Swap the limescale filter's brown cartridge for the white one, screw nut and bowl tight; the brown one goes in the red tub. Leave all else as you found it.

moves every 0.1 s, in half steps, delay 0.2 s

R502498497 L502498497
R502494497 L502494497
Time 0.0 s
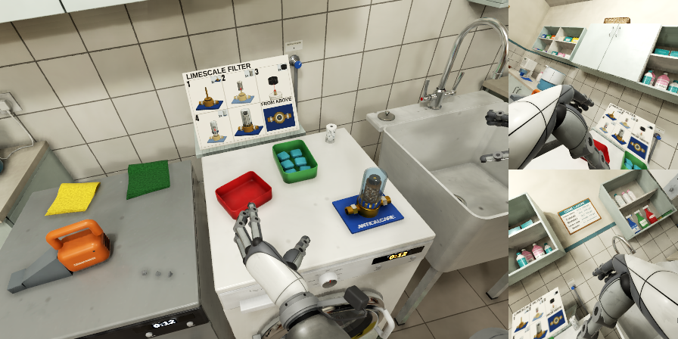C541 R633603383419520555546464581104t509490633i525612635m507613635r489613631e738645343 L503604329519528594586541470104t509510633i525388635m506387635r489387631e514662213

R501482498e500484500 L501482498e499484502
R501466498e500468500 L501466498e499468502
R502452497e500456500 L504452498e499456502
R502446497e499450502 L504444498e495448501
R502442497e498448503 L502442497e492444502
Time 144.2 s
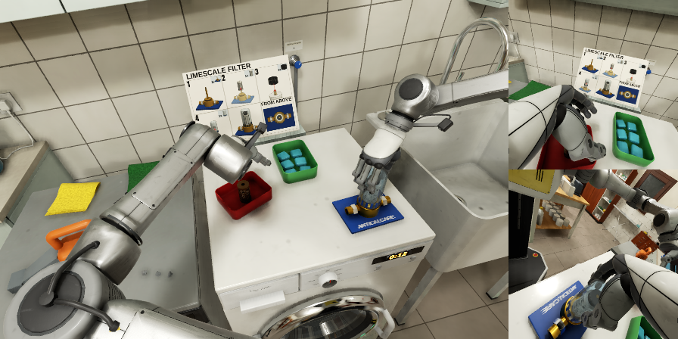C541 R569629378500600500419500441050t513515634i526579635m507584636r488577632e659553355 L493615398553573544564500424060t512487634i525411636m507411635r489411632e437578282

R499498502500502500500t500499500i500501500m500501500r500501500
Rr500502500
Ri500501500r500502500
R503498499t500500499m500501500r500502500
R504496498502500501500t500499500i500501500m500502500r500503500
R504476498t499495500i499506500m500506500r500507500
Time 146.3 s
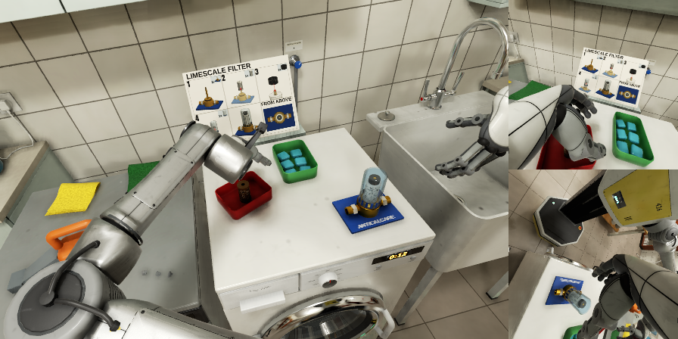C541 R600596366462574555465544417099t509493634i525609635m507609636r488609632e702535326 L494615398553573544564500424060t512487634i525411636m507411635r489411632e437578282

hold
hold
hold
R504500498
hold
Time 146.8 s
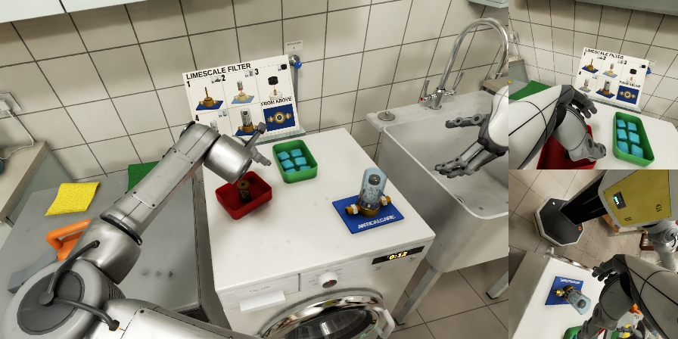C541 R600596366462575555465543417099t509493634i525609635m507609636r488609632e701535326 L494615398553573544564500424060t512487634i525411636m507411635r489411632e437578282

hold
hold
hold
hold
hold
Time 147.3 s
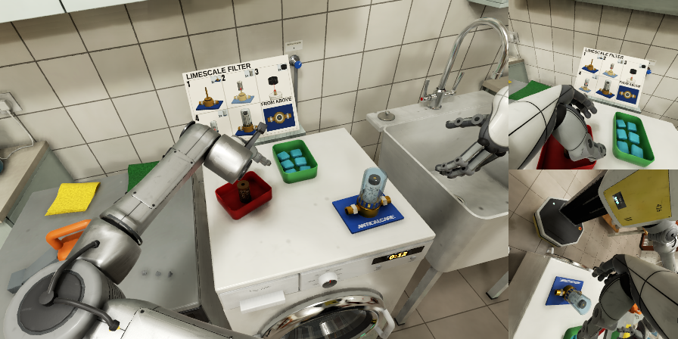C541 R600596366462575555465543417099t509493634i525609635m507609636r488609632e702535326 L493615398553573544564500424060t512487634i525411636m507411635r489411632e437578282

hold
hold
hold
hold
hold
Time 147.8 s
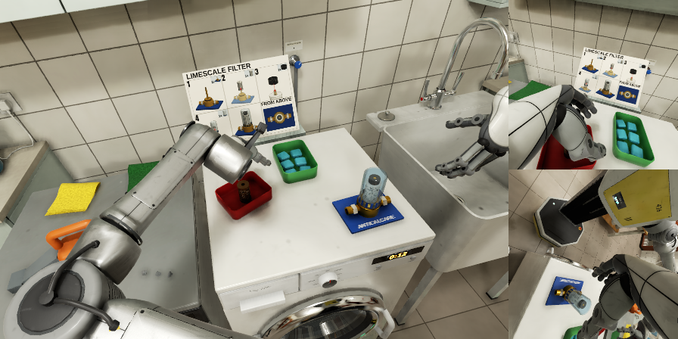C541 R600596366462575555465543417099t509493634i525609635m507609636r488609632e702535326 L493615398553573544564500424060t512487634i525411636m507411635r489411632e437578282

done
